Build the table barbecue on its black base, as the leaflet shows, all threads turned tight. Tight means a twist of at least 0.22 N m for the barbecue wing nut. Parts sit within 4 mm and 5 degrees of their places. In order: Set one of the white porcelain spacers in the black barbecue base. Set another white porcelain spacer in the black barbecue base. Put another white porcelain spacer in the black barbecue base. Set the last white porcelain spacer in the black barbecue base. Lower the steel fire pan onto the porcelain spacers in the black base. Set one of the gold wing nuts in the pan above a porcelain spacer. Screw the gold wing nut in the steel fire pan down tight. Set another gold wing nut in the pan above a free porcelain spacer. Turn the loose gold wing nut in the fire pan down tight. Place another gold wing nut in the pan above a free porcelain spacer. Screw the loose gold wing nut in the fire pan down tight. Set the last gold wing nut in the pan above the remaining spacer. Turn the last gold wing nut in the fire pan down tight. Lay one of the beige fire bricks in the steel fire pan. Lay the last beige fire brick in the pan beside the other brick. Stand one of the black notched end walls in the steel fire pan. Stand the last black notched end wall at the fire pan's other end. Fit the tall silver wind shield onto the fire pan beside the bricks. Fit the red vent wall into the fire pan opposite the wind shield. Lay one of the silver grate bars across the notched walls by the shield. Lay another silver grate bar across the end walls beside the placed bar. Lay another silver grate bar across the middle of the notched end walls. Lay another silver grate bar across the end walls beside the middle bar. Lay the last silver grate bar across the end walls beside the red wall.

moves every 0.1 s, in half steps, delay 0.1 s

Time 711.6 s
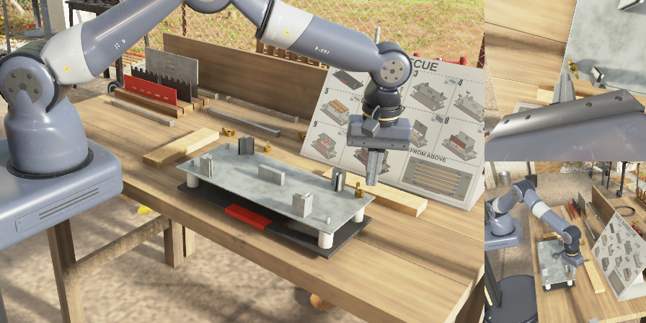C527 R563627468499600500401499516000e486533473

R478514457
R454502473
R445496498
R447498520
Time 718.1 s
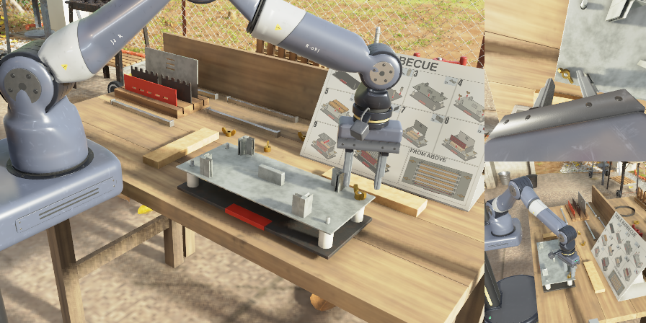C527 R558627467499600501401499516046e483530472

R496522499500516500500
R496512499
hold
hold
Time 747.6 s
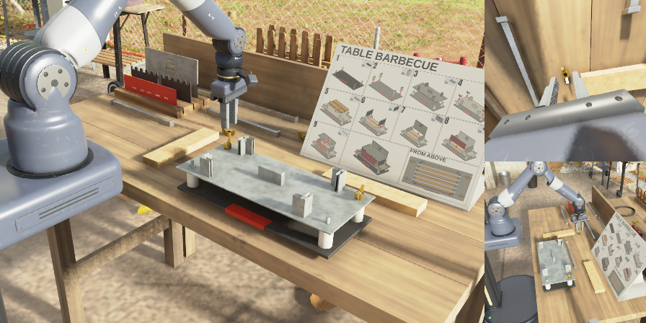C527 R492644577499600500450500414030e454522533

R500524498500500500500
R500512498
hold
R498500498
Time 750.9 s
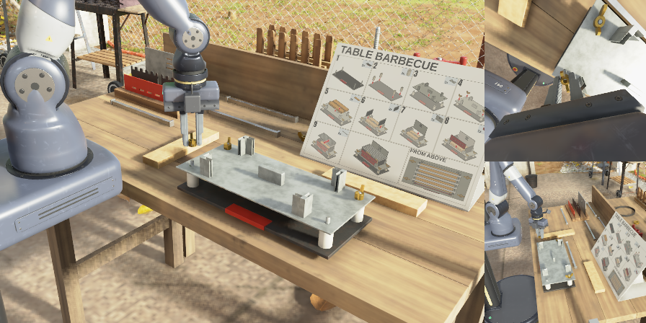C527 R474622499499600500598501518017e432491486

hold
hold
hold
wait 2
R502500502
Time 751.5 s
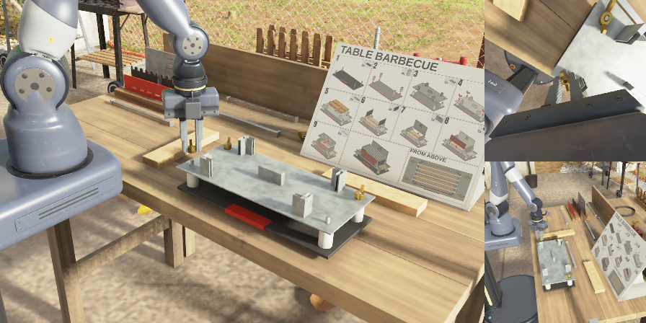C527 R474624499499600500598501520017e434491487

hold
hold
hold
R500514500502500500500
R498528498
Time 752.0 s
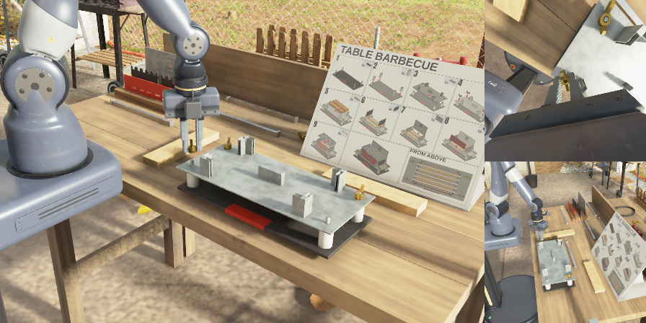C527 R474624499499600500598501520017e435491487

R498524498
R500514500
R500510500
R500510500
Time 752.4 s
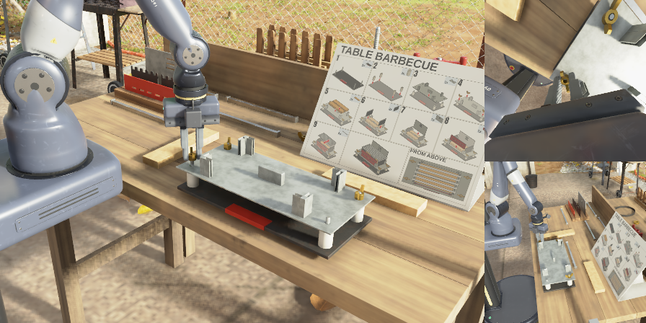C527 R474629499499600500598501520017e440493488

hold
R500502500
hold
hold
R500504500
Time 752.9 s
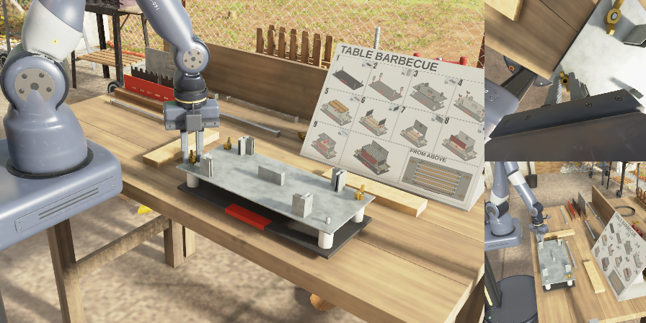C527 R474631499499600500598501520017e441494489

R500508500500506498500
R502506500500544498500
R502502498500584500500
R502502498500600500500
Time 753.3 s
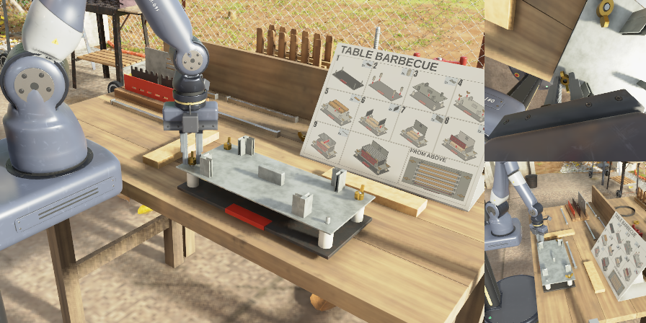C527 R474631499499600500600501497017e442495489

R502502498500602500500
R500502498500604500500
R500502498500606500500
R500502498500604500500
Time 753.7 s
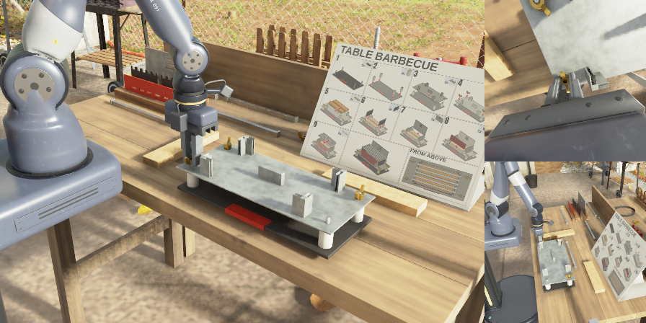C527 R474631499499600500570501429017e442495489

R500502498500604500500
R500502498500604500500
R500502500500604500500
R500502500500606500500
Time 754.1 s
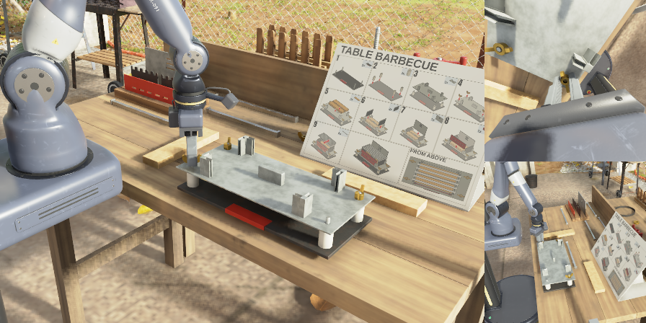C527 R474632499500600500499500400017e442495489

R500502500502604500500
R500502500502604500500
R500502500500606502500
R500502500500604502500
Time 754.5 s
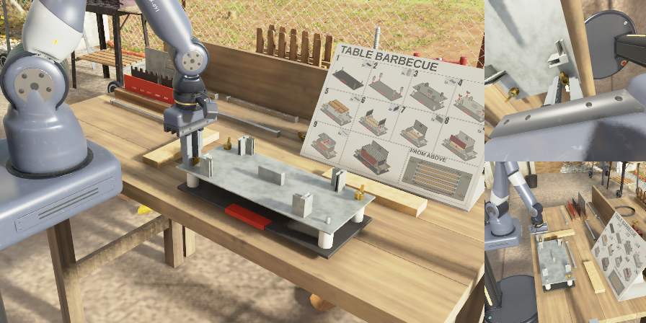C527 R474632499499600500428500430017e442495489

R500502500500598500510
R500502500500560500508
R500502500500522500500
hold
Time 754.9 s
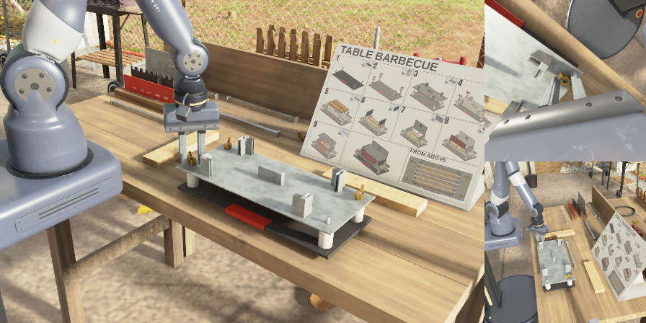C527 R474632499499600500402499479025e443495489

R498496500
R498476500
R502458498
R510468500
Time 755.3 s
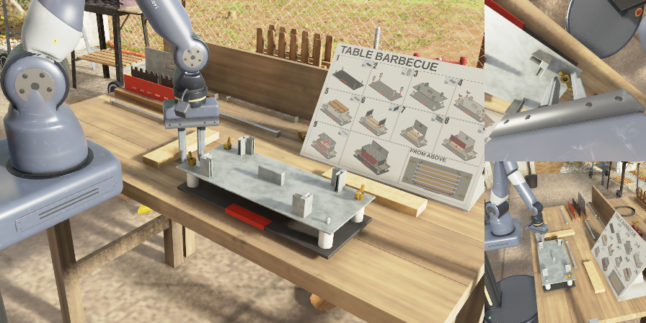C527 R474629499499600500402499479025e440494489

R517490505500500500475
R522500514
R517502520
R509502514
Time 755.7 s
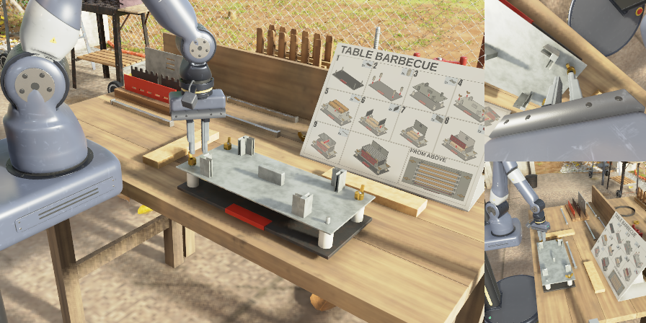C527 R478626501499600500402499479011e438493488

hold
hold
hold
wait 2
R510510478
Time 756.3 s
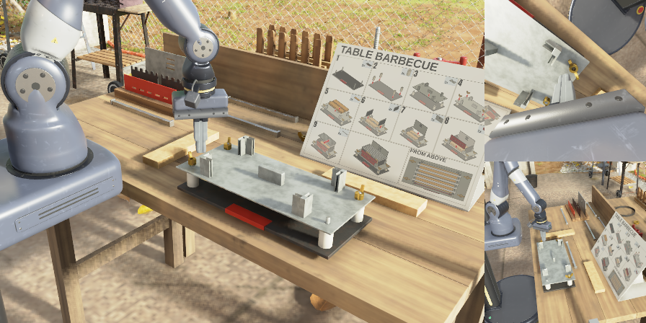C527 R478626502499600500402499479000e439493489

R514518458
R495514452
R469504459
R451500480
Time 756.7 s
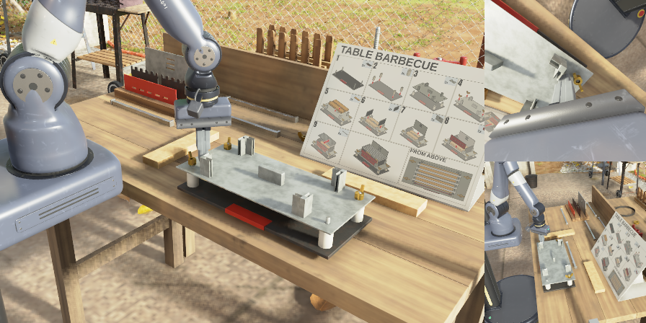C527 R479629495499600500402499480000e442494487

R445500501
R452500525
R469500545
R496500552
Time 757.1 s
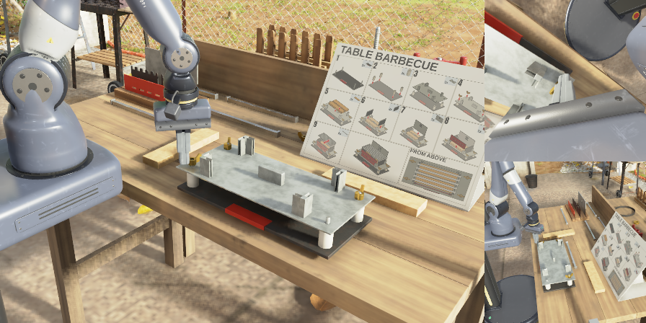C527 R469629495500600500402500479000e437492486

R519500551
R540500536
R552500516
R553500488
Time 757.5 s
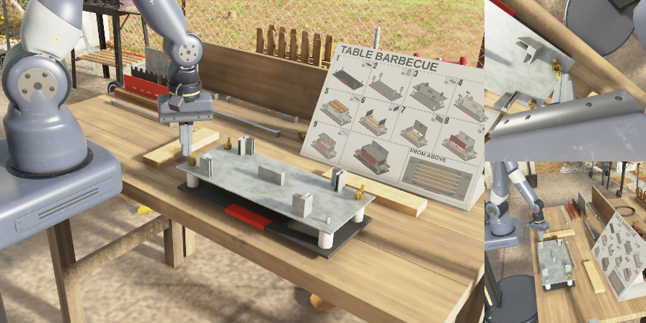C527 R472629505499600499402499480000e439493491

R543500466
R520500451
R497500444
R472500454
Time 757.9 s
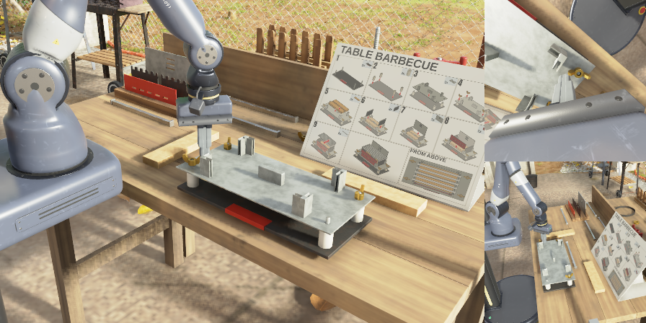C527 R480629499499600500402499479000e443495489

R453500470
R446500494
R448500518
R466500540
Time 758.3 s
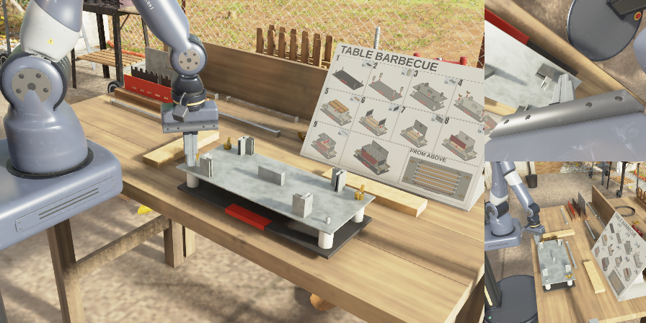C527 R474629492500600501402500480000e439493485

R486500552
R512500551
R535500541
R550500518
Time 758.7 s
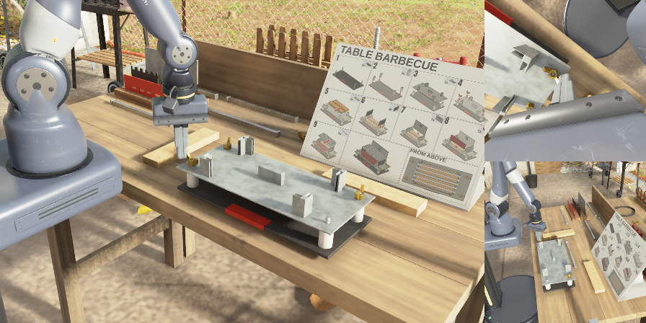C527 R469629503499600500402499479000e437493490

R556498497
R546500472
R529500455
R502500447
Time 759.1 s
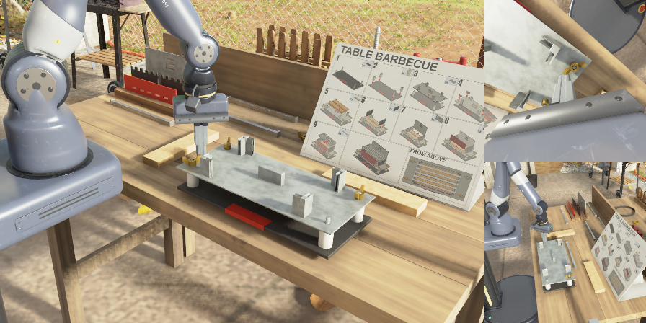C527 R479629503499600500402499480000e443495490

R477500449
R458500465
R447500488
R446500514
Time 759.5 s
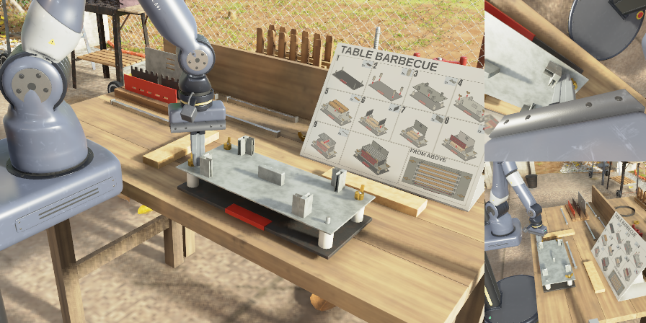C527 R476630493500600501402500480000e441494485

R459500535
R480500549
R504500554
R530500545
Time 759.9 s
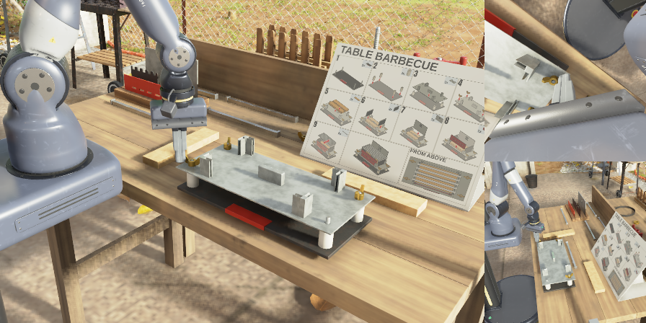C527 R468630499499600500402499479000e437492489

R548500526
R555500502
R551500479
R535500458
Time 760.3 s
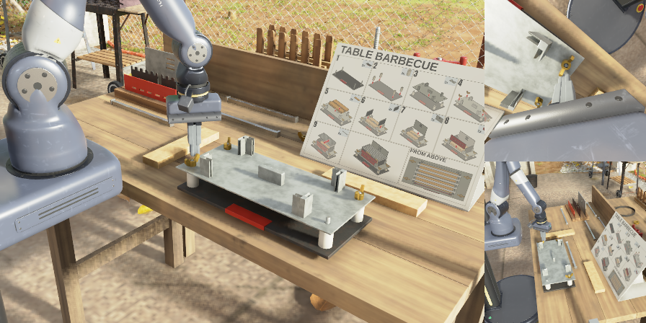C527 R476630505499600500402499479000e442495492

R513500445
R484500448
R461500460
R449500482
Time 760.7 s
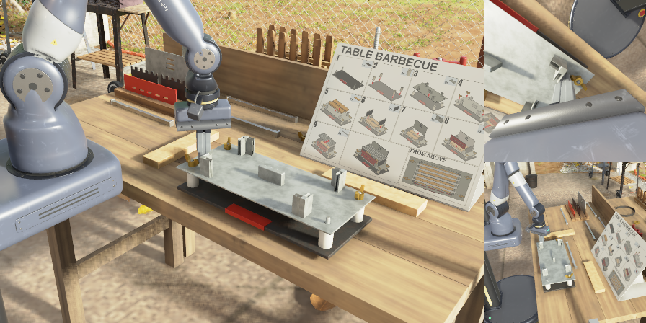C527 R479630495499600501402499480000e443495487

R446500506
R462500529
R482498541
R494498531
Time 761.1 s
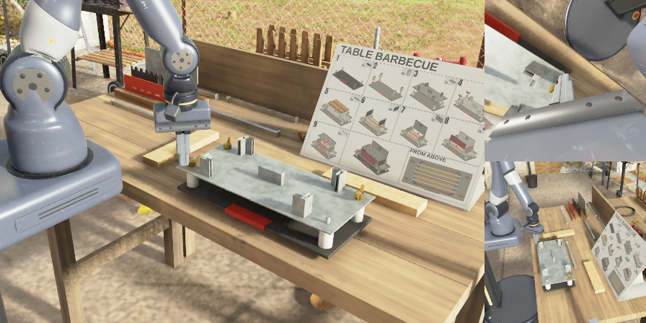C527 R469630495500600500402500479000e438493487

hold
hold
hold
R500488500
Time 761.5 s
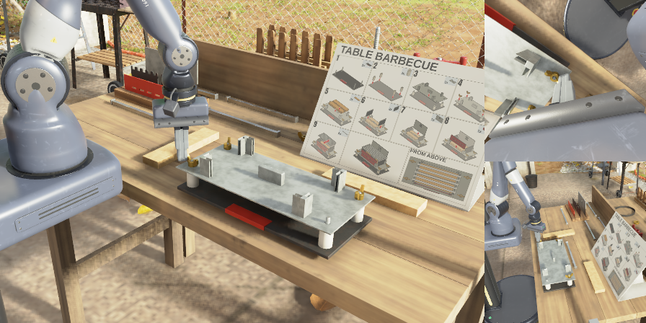C527 R468630499499600500402499479000e438493489

R504478499502502500500
R519480498
R533490496500500500540
R527498497500500500540
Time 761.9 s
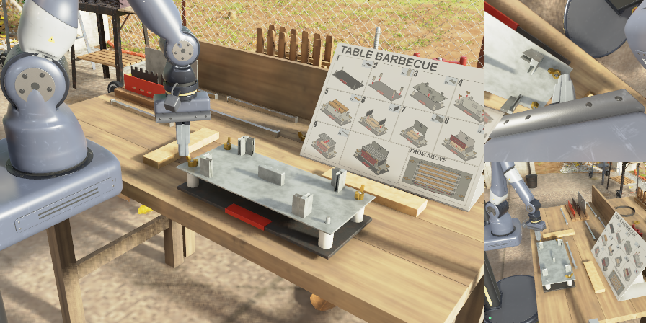C527 R470626499499600501402499480000e435492487

R515502499500500500540
R504502499500500500539
hold
hold
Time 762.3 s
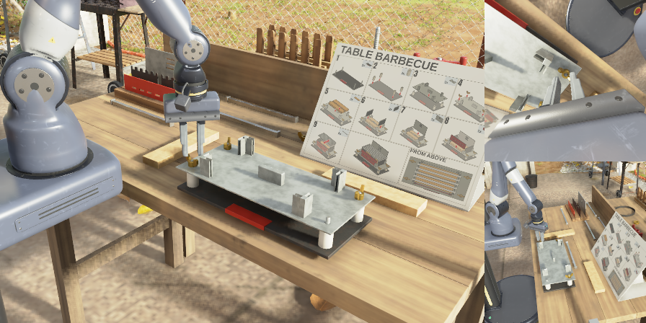C527 R474627499499600501402499480025e437492487

hold
hold
hold
R498512500498508500500
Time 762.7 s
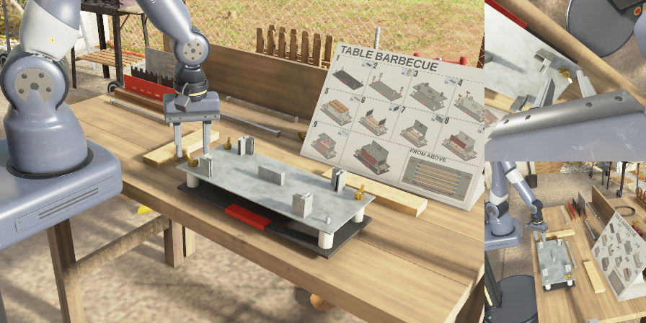C527 R474627499499600501402499480046e437492487

R498526500498516500500
R498530500498518500500
R498522500500514500500
R498512500500508500500
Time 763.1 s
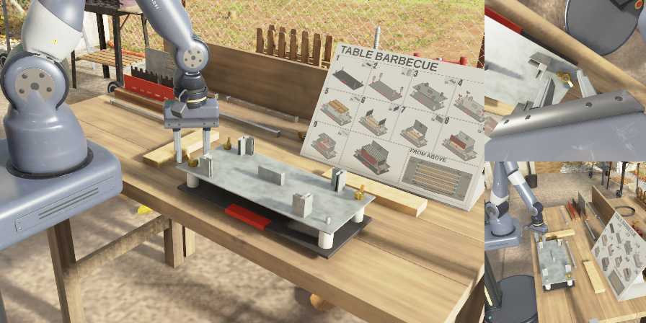C527 R474631499499600500401499490046e442494489

hold
hold
R500498498500500500460
R500500498500500500460
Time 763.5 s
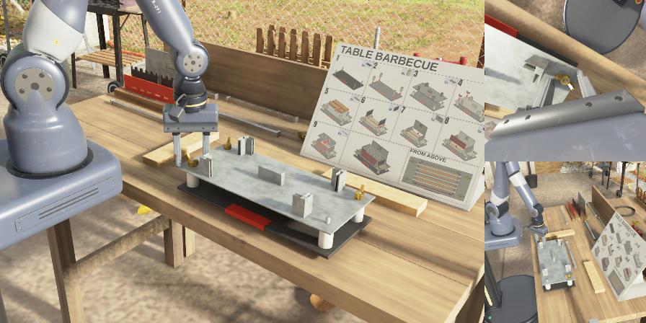C527 R474633499499600499400499493046e443495490

R500500500500500500460
R500500500500500500463
hold
hold
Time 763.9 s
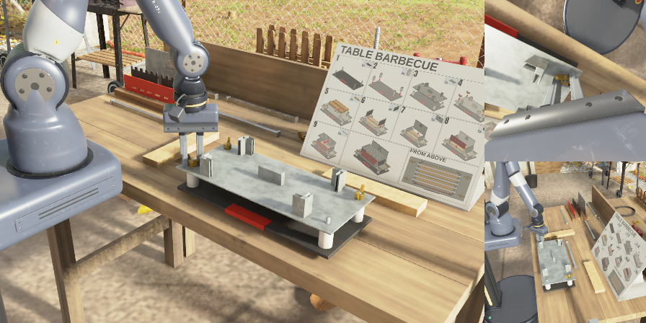C527 R474633499499600499400499493019e444495490

hold
hold
R500500500500508500500
R500500500500544500500
R500500500500584500500
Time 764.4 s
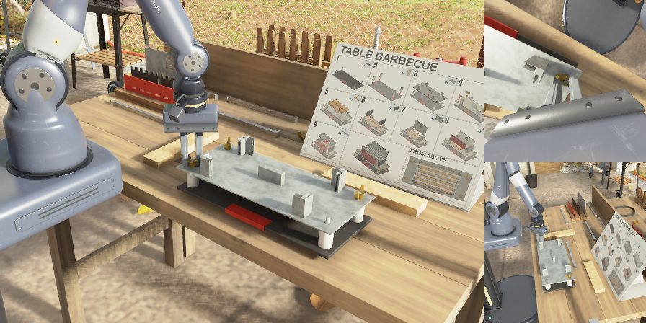C527 R474633499499600499400499494016e444495490

R500500500500602498500
R500498500500598498500
R500498500500562500500
R500498500500524500500
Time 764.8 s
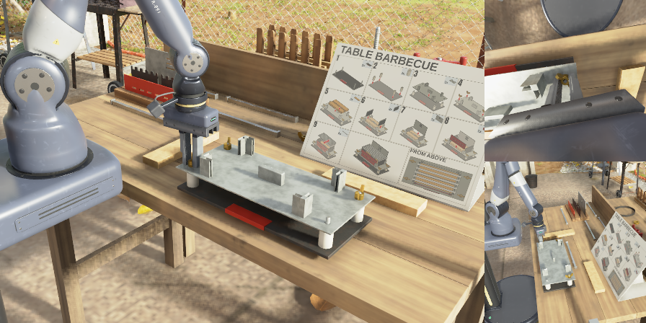C527 R474633499499600500419500559016e443495490

hold
hold
R500498500500504500523
hold
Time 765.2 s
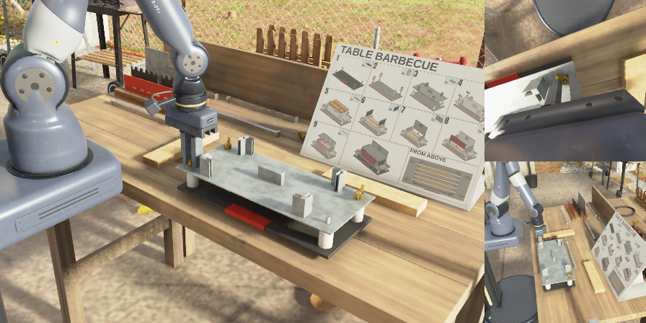C527 R474633499499600500425500566017e444495490

R500500498
hold
hold
hold
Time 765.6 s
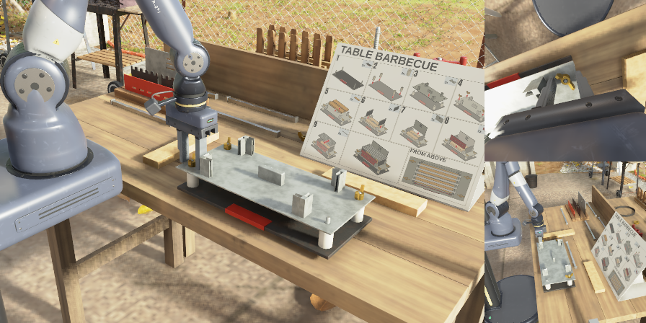C527 R474633499499600500426500567040e444495490

R500474500
R500448500
R500434502500498500500
R503434505500492500490
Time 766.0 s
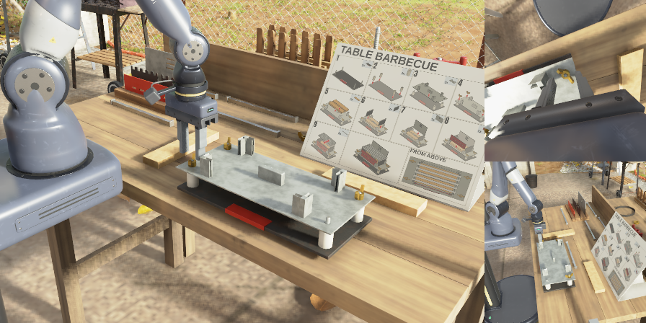C527 R474625499499600500426500567040e438492488

R515446515500472500500
R526462525500452498500
R534474535500438498500
R537478540501428496500
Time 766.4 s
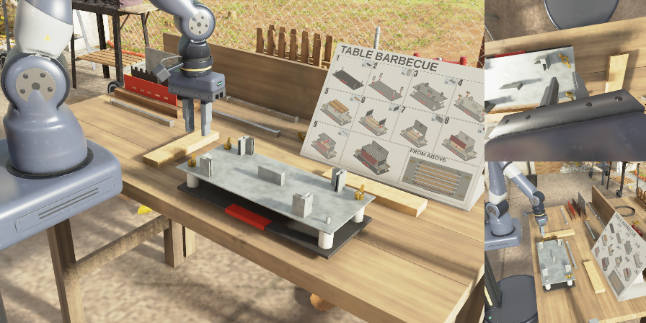C527 R478614503501600500411500545030e428489486

R539484540501426496500
R539486540501426496500
R541488541501426496500
R541488541501426496500
